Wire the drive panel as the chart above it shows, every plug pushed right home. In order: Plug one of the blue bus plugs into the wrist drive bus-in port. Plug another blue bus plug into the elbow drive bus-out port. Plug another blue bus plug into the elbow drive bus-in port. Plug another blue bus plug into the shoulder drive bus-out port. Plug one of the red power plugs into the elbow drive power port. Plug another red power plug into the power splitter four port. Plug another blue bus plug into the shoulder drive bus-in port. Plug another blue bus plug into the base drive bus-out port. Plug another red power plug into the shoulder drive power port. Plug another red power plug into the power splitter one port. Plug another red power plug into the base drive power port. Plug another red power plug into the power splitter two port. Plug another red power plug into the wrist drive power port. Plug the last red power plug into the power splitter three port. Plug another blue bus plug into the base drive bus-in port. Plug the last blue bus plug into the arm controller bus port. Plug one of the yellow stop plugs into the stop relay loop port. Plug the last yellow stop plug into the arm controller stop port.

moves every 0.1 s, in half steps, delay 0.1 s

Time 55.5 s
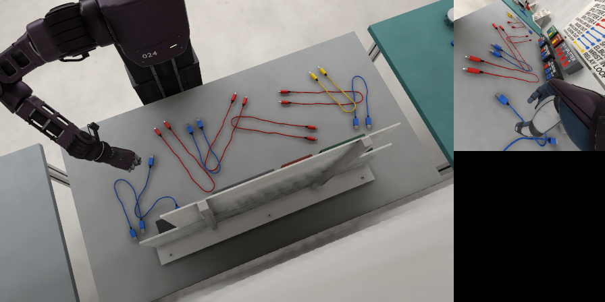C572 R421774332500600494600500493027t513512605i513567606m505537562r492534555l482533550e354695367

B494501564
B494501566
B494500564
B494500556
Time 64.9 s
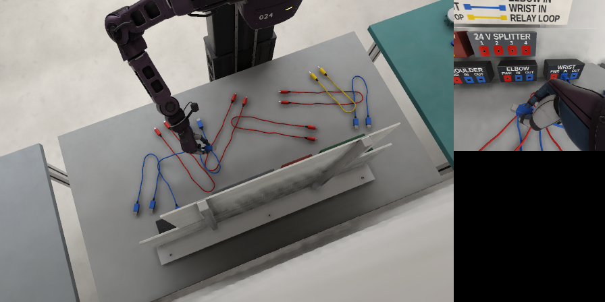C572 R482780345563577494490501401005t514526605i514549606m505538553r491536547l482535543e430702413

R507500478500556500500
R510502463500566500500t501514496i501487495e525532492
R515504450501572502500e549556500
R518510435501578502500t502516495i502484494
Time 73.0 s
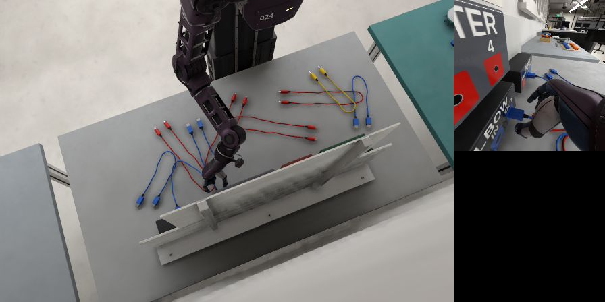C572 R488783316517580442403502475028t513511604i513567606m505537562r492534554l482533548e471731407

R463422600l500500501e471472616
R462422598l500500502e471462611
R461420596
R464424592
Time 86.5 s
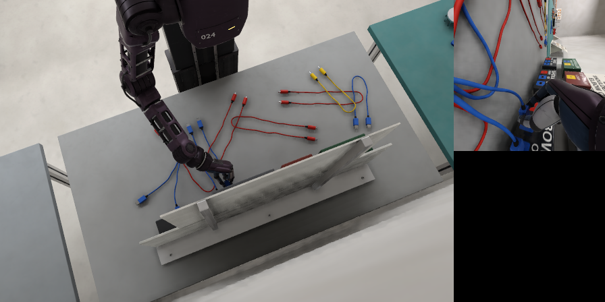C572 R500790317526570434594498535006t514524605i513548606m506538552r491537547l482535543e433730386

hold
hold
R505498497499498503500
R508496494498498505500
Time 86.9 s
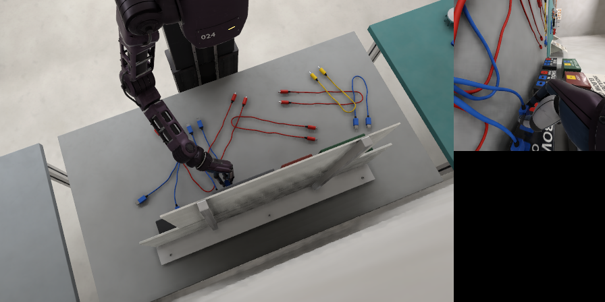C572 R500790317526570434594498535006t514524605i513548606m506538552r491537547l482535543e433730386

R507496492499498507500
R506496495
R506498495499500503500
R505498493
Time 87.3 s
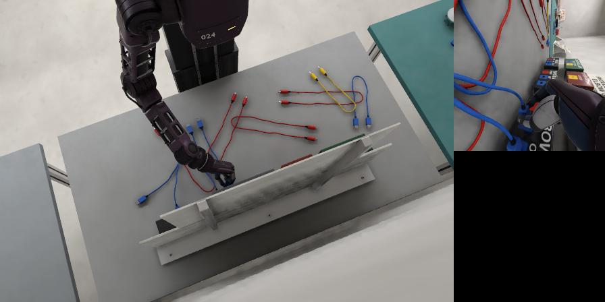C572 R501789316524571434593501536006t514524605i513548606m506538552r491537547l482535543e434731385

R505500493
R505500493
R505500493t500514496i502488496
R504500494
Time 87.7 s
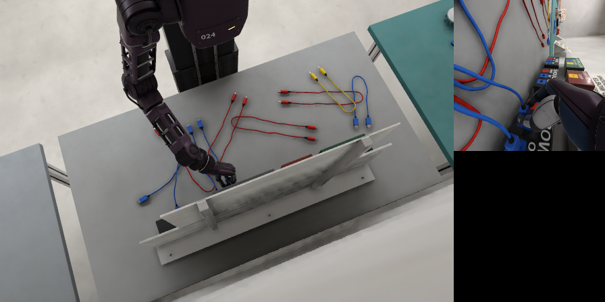C572 R501789314524571433593502536006t514524605i513548606m506538552r491537547l482535543e435731383

R504500494
R504500491t500515495i502486494
Rt500517494i503483493
Rt501520493i504481492
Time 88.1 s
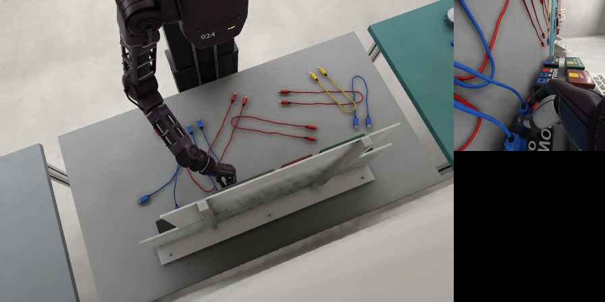C572 R502789314524571434593502536005t514525604i513548606m506538552r491537547l482535543e435731382

Rt501522491i504479490
Rt501525490i505476488
Rt501527489i505474487
Rt501526489
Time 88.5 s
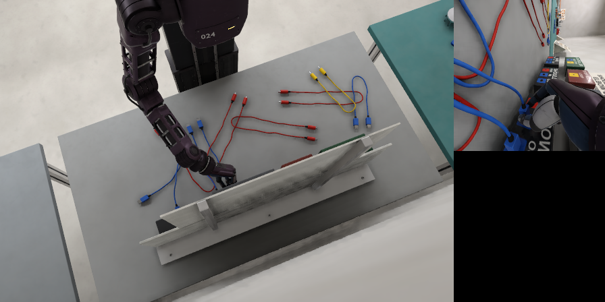C572 R502789314524571434593502536004t514526604i513548606m506538552r491537547l482535543e435731382

hold
hold
R503498496500494500500t502529487i505471484
R502498495500488500500t502531485i506469482
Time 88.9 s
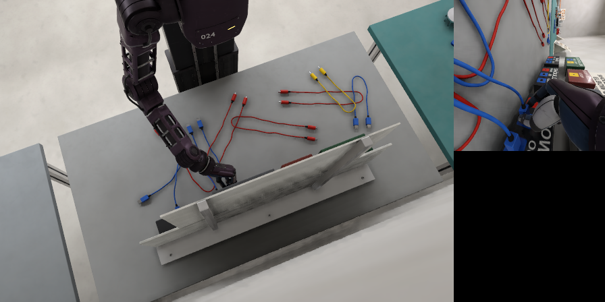C572 R502789314525571434593502537004t514526604i514548606m506538552r491537547l482535543e435731382

R503498489498484505500t503532484i507468481
R504500487497482511500
R506498481494482514500i507468481
R507498478494482514500
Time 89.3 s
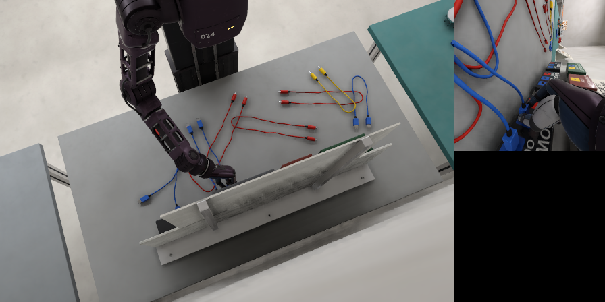C572 R502789313528571436588508547004t516526604i513548606m506538552r491537547l482535543e434730377

R508498476493484513500
R509498473493486513500
R509500473494490510500t498530485
R508500471496494506500
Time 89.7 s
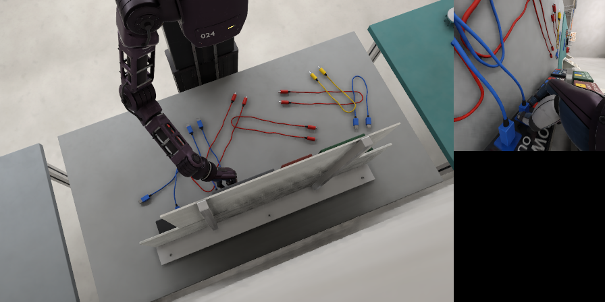C572 R502789311529572437582516555003t519528603i513549606m506538552r491537547l482535543e434729372

Rt498529486i507467480
R508500476497502499500
R505500484500510491500
R504500494503518485500e505506527
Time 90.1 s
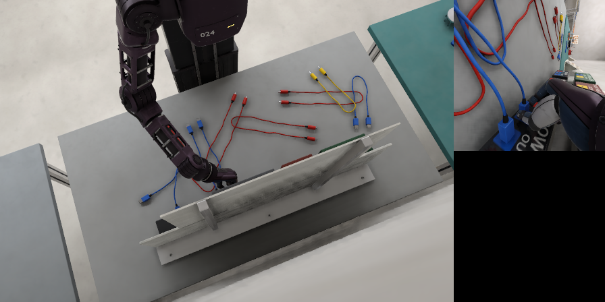C572 R502789310529572437582516555002t520529603i513550606m506538552r491537547l482535543e435729372

R503502501504520482500
R502502504503518485500
R504500503503510492500t500529486
hold
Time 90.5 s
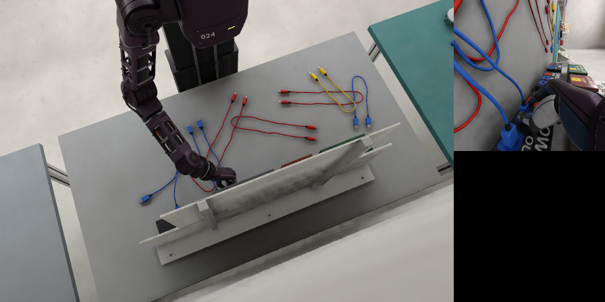C572 R502789311528571436589506546003t517528604i513549606m506538552r491537547l482535543e435730377

hold
Rt501523490i505474487
Rt500508498i501490497
R503500501t500499500i500501500
Rt500497500i500503500
Rt500496500i500505500
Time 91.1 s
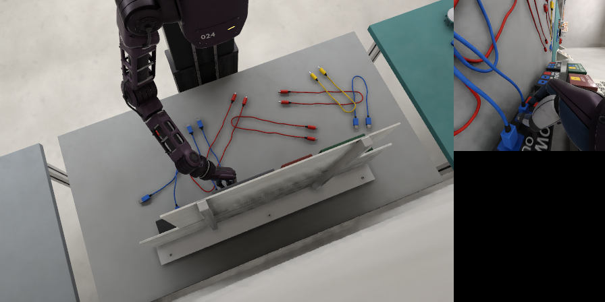C572 R502789311528571436589506546007t517525604i513551606m506538552r491537547l482535543e435730377

Rt498484500i500518499m500499504r500498503l500500502
Rt496481500r500499503l500499503
Rt497489500i500512499m500499507r500498506l501498505
Rt498498500m500499506r500499503l500499503
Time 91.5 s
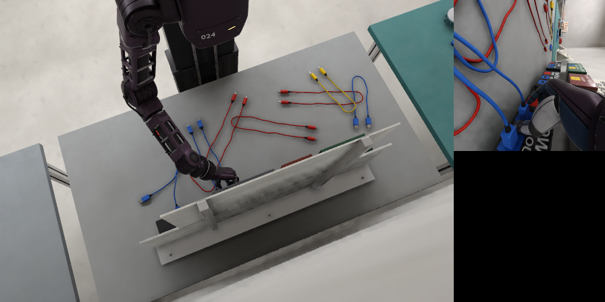C572 R502789311528571436589506546029t514510604i513567605m506537557r491535550l482534546e435730377

Rt499501500m500500505r501498503l500500503
R499498503t499501500m500500503r500499503l500500502
R489484519
R472470537500502500500
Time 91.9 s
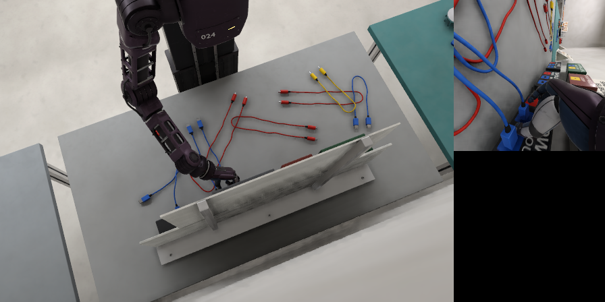C572 R502788312528571436589506546028t513511604i513568605m506536562r492533554l482533549e434730378

R441464543501512497500i500499500l501500501
R414464539501524497500
R392470526499534498500e435474580
R384476514500538500500e445470577
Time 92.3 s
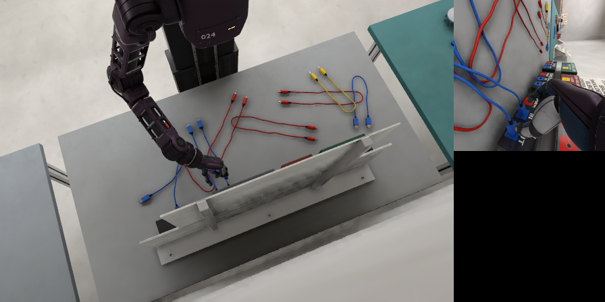C572 R486781320520571433594504533028t513511604i513567605m506536562r491533555l482533550e421726391

R381484504500540500500r500500501
R383488499500542500500
R381492496499540498500
R382492493499540498500e467468541
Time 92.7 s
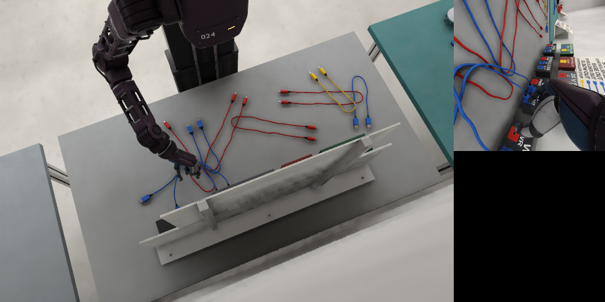C572 R462778320502571430600503507028t513511604i513567605m506536562r491533556l482533550e412719403

R380494489498540501500e473472536
R382494488498540501500e480476531
R383496486500540500500e480478522
R381498487500540500500e483482515
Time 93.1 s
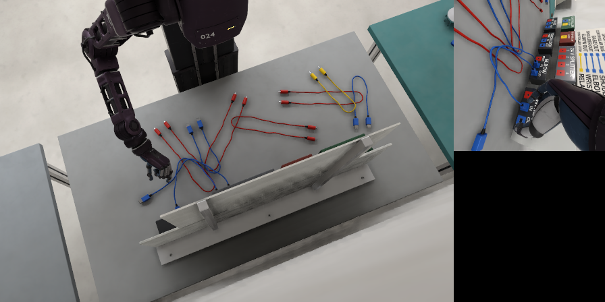C572 R440777319486571431599503483028t513511604i513567605m506536562r491533556l482533550e408715408

R382498484500540500500e488486511
R381498482498542501500e494492505
R384498483498542501500e498498501
R385500482498544501500e503504496
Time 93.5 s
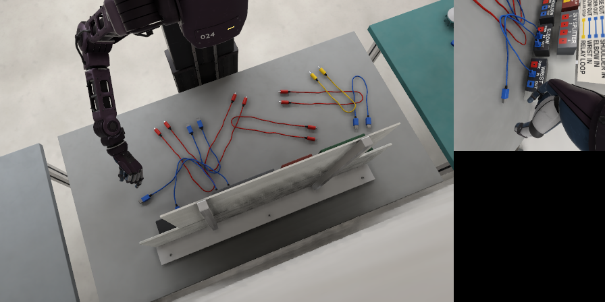C572 R415777316468571437590502457028t513511604i513567605m506536562r491533556l482533550e405712410

R382500479500548500500e511512490
R383500477500552500500e523524484
R390500478497554499500e543540478
R399500478498556501500e561554469
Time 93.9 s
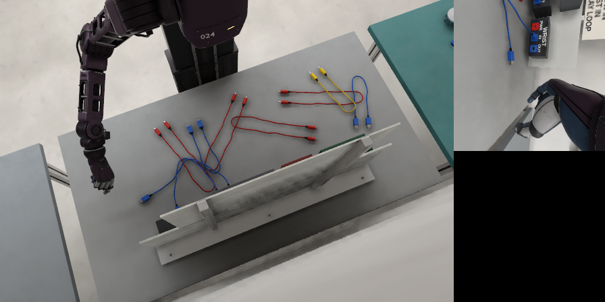C572 R391777313450571450572501430028t513511604i513567605m506536562r491533556l482533550e407714408

R417502482498554501500e576560459
R436502485500552500500
R463504490500546500500
R479502490500540500500
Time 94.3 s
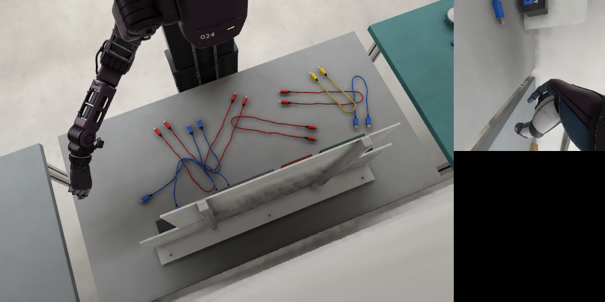C572 R373777310436571472540499408028t513511604i513567605m506536562r491533556l482533550e423726399

R493502495501530502500
R500500496501524502500
hold
hold
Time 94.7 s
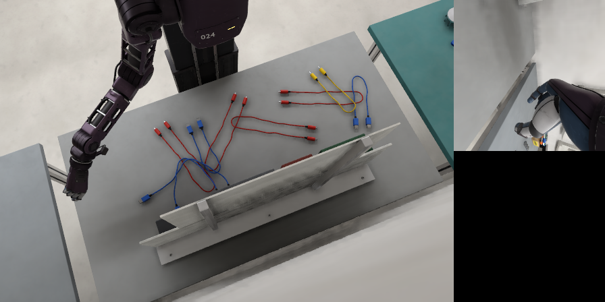C572 R372777310432571483524499403028t513511604i513567605m506536562r491533556l482533550e433730392

hold
hold
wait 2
R504498500
hold
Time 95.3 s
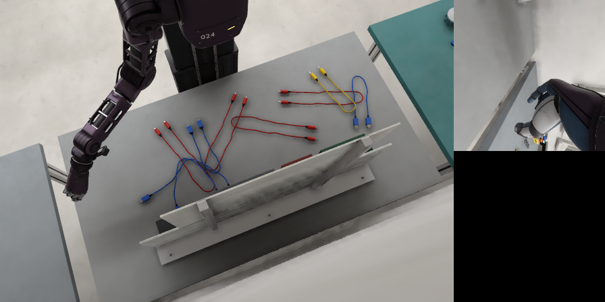C572 R372777310431571483524500403028t513511604i513567605m506536562r491533556l482533550e434731392

hold
hold
B498502504
B494508516
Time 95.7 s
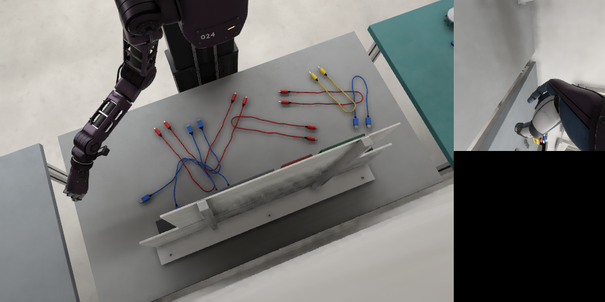C572 R373777310431571483524500403028t513511604i513567605m506536562r491533556l482533550e434731392

B487516533
B481523549
B476528559
B474531565
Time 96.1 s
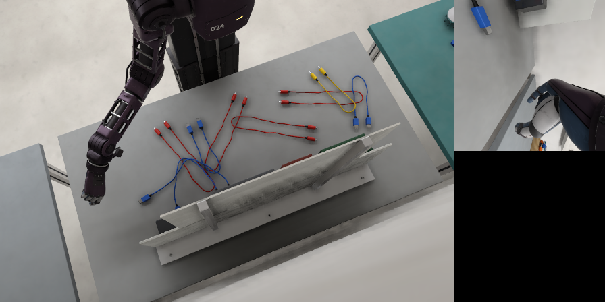C572 R390777306434571475535500406028t513511604i513567605m506536562r491533556l482533550e441731394

B474531565
B476528560
B480524550
B486517536
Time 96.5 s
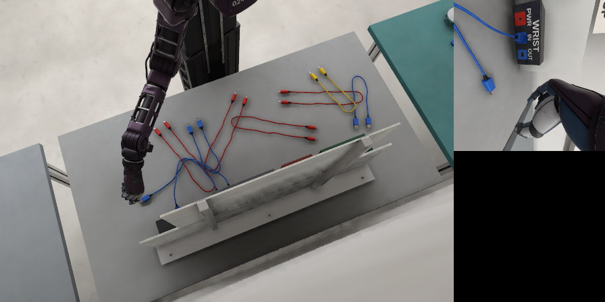C572 R423777306440571462553500415028t513511604i513567605m506536562r491533556l482533550e456731402

B492509519
hold
hold
hold
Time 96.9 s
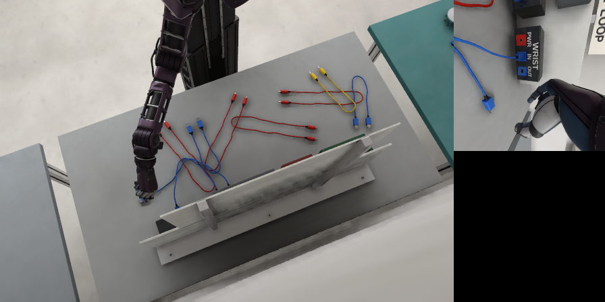C572 R428777306441571460556500417028t513511604i513567605m506536562r491533556l482533550e458731404

hold
hold
hold
hold
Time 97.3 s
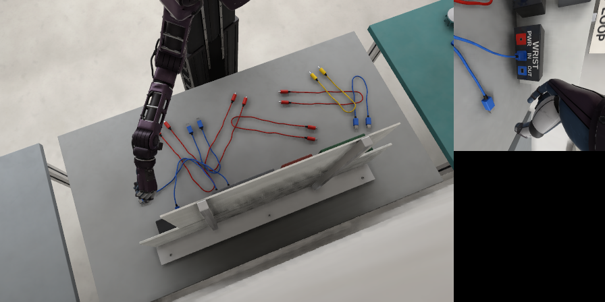C572 R428777306441571460556499417028t513511604i513567605m506536562r491533556l482533550e458731404

R502500499
hold
hold
R501504502
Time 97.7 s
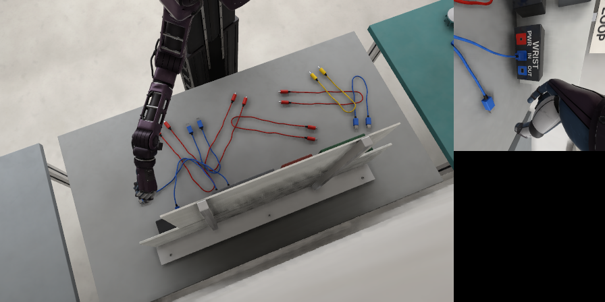C572 R428777306441571460556500417028t513511604i513567605m506536562r491533556l482533550e458731404

R499528503
R496556505
R496568505
R499560503
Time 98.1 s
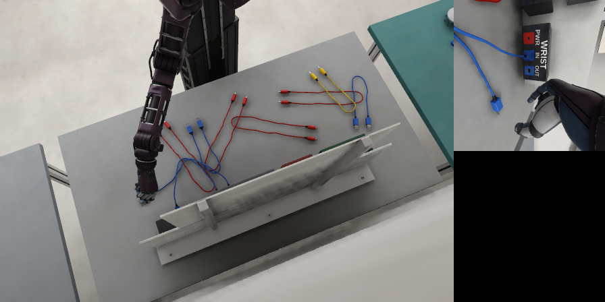C572 R427786307441571460556500417028t513511604i513567605m506536562r491533556l482533550e455730402

R501536502
hold
hold
hold
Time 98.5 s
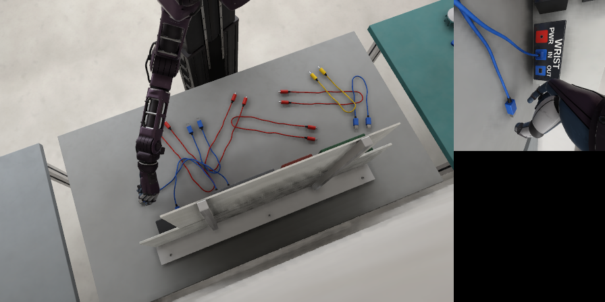C572 R427791307441571460556500417028t513511604i513567605m506536562r491533556l482533550e454729400

hold
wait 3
R503508501501502502500t500505500i500495500
R505516502501504502500
R507524501501506502500
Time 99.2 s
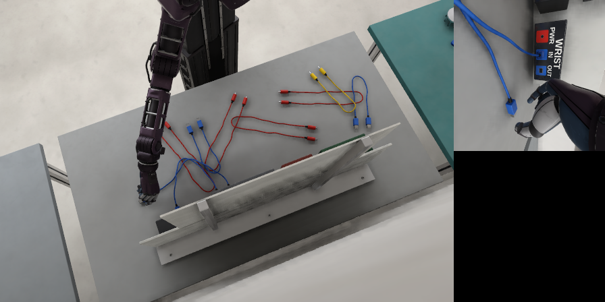C572 R427792307441571461555500416023t513514604i513564605m506536562r491533556l482533550e455729399

R507526501500506500500t500504500i500495500
R505526502500504500500t500504500i500495500
R504522503
R503516501t500504500i500495500
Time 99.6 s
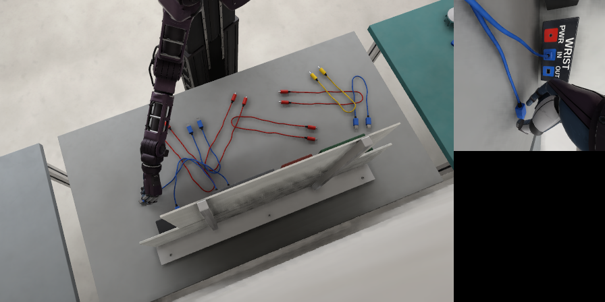C572 R428797307439570463552500415016t513518604i513558605m506536562r491533556l482533550e456729396

R503508501t500504500i500495500
Ri500495500
Rt500504500i500495500
Rt500504500i501494500
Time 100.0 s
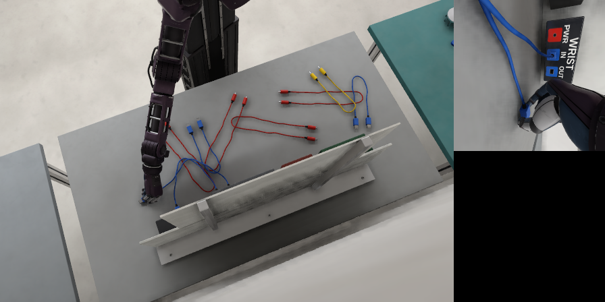C572 R428798307439570463552500415011t513522604i513554606m506536562r491533556l482533550e456729396

Rt500504500i501494500
Rt500504500i501494500
R501502502t500501500i500496499
Rt500509497i501489496r500501499l500500499
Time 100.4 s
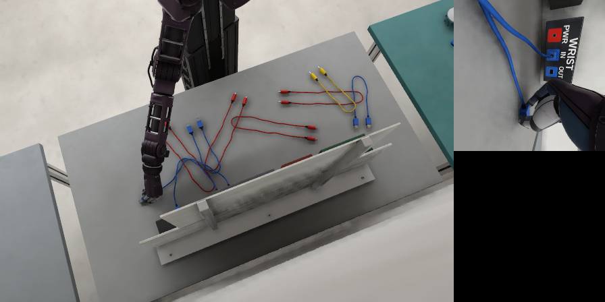C572 R428798307439570463552500415006t513525605i513551606m506536562r491533556l482533550e456729396

Rt501517494i503481492m500500498r500500497l500500498
Rt503524490i505476488m500500497
Rt503523491l501500498
Ri505476488m500500497r500500498l501500498
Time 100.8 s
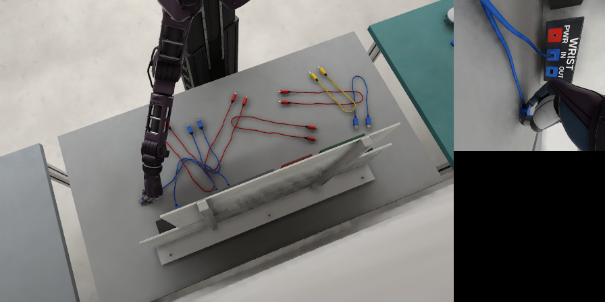C572 R428798307439570463552500415003t513526604i513549605m506537559r492533553l482533548e456729396

R508490503t503524490i505474487m500500497r500500498
R518472504t503525490r500500498l500500498
R541456510500494500500t502522491i504477489m500500497r500500498l500500498
R570448523500480500500t502514495i503484494r500500498
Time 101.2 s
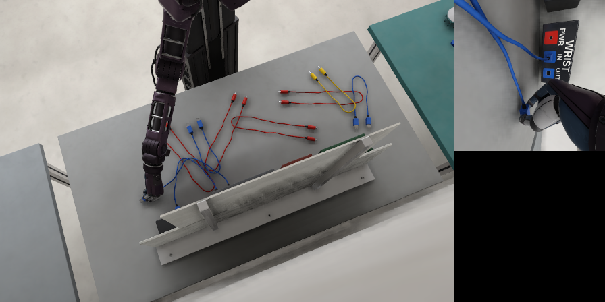C572 R431794308440571462553500415004t513526604i514549605m506537556r492533551l482533546e460731400

R596452534500466500500t502513496i502486495m500500498r500500498l500500498e508506572
R610462540498456501500t502515495i501483493m500500498r500501498
R617472544498454501500t503518494i501480491l500501499
R619480545499452498500t504521492i504478490m500501498l500501499
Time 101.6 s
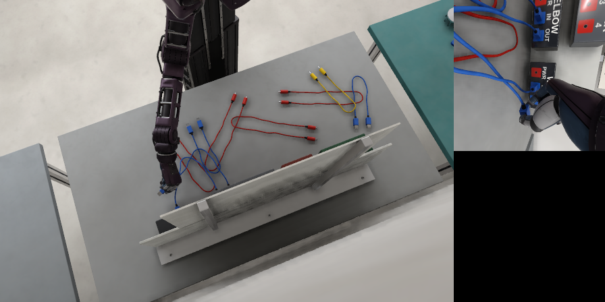C572 R452786314451570448573500432004t512526604i513549606m506537554r492534549l482533544e460731414

R623486543501452497500t504524491i505476489r500501499
R623490543501452497500t504526489i505474487l500501499e471488522
R625494542499452498500i505475487r500501499
R623496543499454498500r500501499
